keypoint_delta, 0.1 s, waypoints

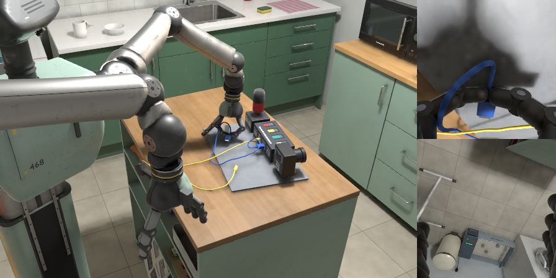R -79 620 614, 0 100 0, 65 0 76, 126, tips 0 -75 145, 23 74 147, 0 74 147, -23 74 147. L 75 871 1373, -8 98 -19, 98 4 -19, 0, tips 0 12 129, 23 -93 137, 0 -6 131, -23 -96 135. Base. Camera 900, 0 54 84, 100 0 0

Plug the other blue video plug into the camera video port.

R500500500500500500500499500 L451450471503500499494499500t500496498i500495496m500506497r500498498 B500500500
